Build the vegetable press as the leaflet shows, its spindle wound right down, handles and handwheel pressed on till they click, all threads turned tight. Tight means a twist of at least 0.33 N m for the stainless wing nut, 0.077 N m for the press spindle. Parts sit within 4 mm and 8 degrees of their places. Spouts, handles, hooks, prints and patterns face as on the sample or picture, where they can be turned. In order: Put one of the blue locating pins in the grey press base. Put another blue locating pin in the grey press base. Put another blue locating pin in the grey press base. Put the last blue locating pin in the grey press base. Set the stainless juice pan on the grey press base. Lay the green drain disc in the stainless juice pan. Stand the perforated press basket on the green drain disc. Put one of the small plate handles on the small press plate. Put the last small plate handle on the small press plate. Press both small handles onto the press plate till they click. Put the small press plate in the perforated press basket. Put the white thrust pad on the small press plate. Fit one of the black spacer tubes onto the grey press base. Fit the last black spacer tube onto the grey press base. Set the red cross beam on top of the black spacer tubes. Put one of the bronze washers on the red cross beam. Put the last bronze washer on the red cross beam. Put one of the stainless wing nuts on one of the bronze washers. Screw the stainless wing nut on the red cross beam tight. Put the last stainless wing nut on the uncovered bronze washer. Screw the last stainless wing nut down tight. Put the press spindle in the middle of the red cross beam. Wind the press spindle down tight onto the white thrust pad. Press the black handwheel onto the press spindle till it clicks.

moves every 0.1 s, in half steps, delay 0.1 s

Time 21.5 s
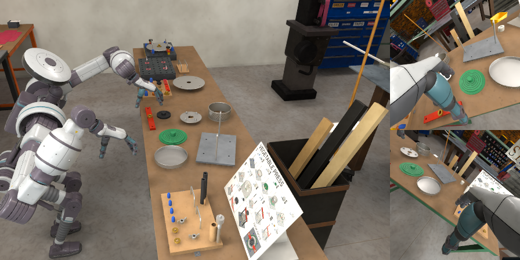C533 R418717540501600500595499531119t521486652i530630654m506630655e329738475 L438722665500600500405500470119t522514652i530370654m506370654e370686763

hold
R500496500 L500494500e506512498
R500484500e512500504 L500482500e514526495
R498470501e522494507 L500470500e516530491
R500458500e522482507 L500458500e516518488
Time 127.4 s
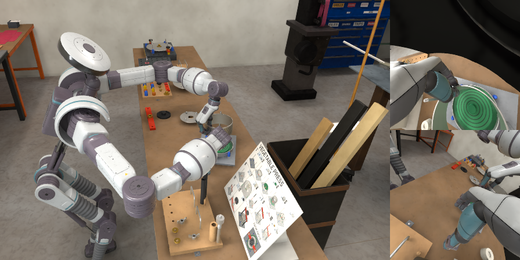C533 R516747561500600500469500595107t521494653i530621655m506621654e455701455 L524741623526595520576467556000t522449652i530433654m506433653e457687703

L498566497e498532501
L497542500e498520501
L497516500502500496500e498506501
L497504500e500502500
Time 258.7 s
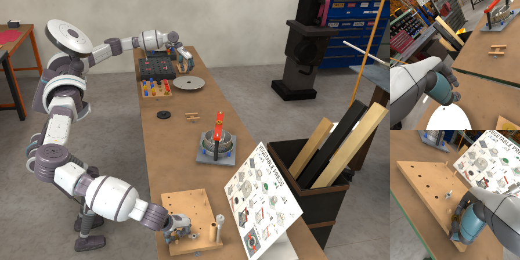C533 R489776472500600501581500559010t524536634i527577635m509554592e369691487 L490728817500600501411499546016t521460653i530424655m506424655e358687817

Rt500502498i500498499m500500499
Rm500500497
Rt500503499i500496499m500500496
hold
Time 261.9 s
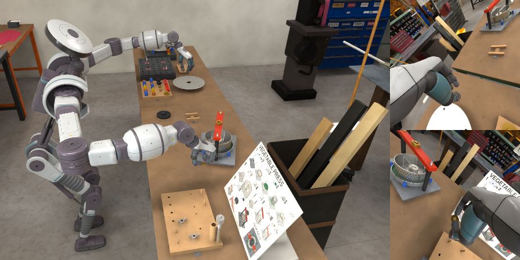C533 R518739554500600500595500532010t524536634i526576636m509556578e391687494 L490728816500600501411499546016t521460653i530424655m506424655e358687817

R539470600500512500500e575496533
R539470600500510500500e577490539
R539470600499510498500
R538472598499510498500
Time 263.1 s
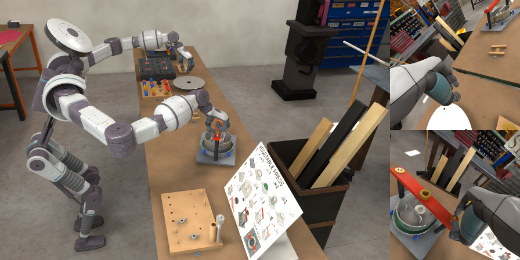C533 R536729604500600500599500513010t524536634i526576636m509556578e429685518 L490728817500600501411499546016t521460653i530424655m506424655e358686817

hold
hold
hold
hold
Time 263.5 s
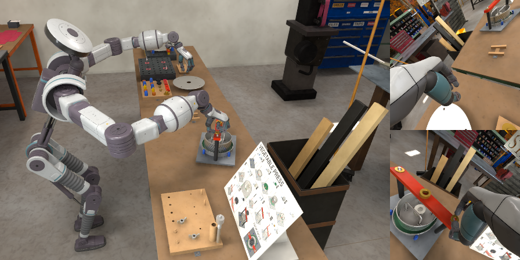C533 R536730604500600501599500513010t524536634i526576636m509556578e429685518 L490728816500600501411499546016t521460653i530424655m506424655e358686817

R502500499503500500500
R502502499504500499500
R502504499507500500500
R503504500507500500500
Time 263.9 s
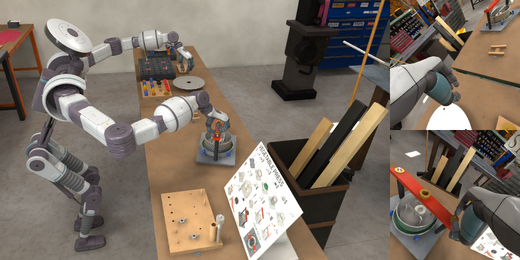C533 R536730604500600502599500513010t524536634i526576636m509556578e428685517 L490728816500600501411499546016t521460653i530424655m506424655e358686817

R503502500507500500500
R502504499
R502504499503500500500
R500504500
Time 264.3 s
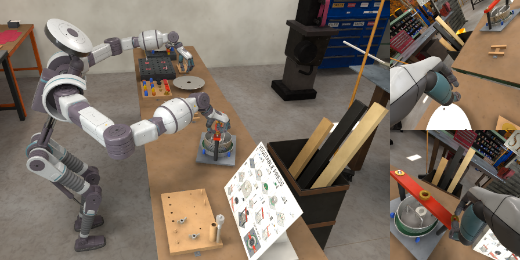C533 R536730604500600507599499513010t524536634i526576636m509556578e427686516 L490728816500600501411499546016t521460653i530424655m506424655e358686817

R500508500
R500514500
R500516500
R500514500
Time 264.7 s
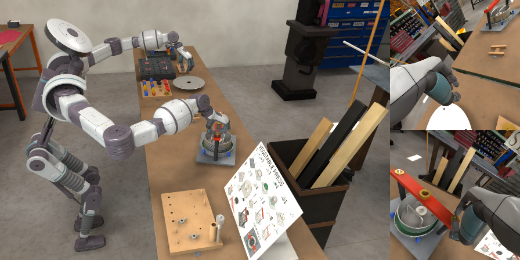C533 R536732604500600507599499513010t524536634i526576636m509556578e427686516 L490728817500600501411499546016t521460653i530424655m506424655e358686817

R500508500
hold
hold
R500500500t502509497i502491496
R500502500t501503499i501497499
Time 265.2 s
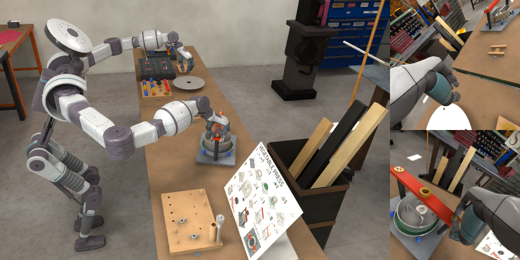C533 R536734604500600507599499513010t524536634i526576636m509556578e427687516 L490728816500600501411499546016t521460653i530424655m506424655e358686817

Rt500499500i500501500
hold
Rt499498500i499502500
Rt500497500i499504500m500499503
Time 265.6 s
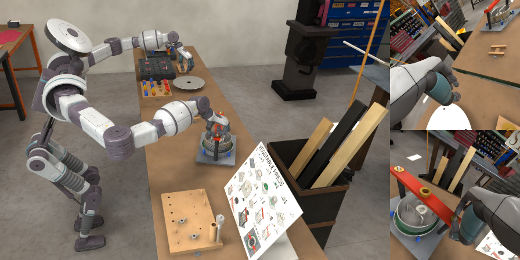C533 R536734604500600507599499513010t524536634i527576636m509556578e427687516 L490728816500600501411499546016t521460653i530424655m506424655e358686817

Rt500495500i499507500m500499507
Rt500493501i499509500
Rt500496499i499507499m500500507
Rm499500507
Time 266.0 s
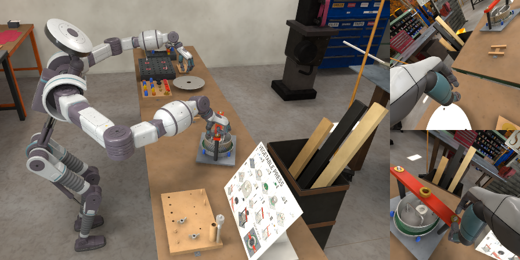C533 R536734604500600507599499513018t524531634i525583636m509555584e427687516 L490728816500600501411499546016t521460653i530424655m506424655e358686817

Rm499499506
R500494500m500499505
R500486500
R500482500
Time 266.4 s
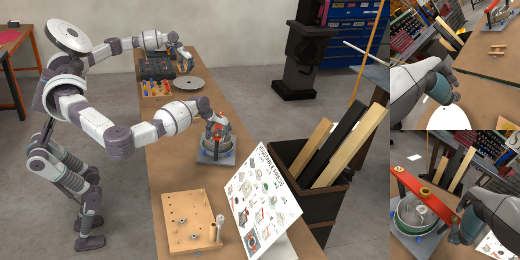C533 R536734604500600507599499513021t524529633i525587635m508554592e427687516 L490728816500600501411499546016t521460653i530424655m506424655e358686817

R500486500
hold
R500498500
hold
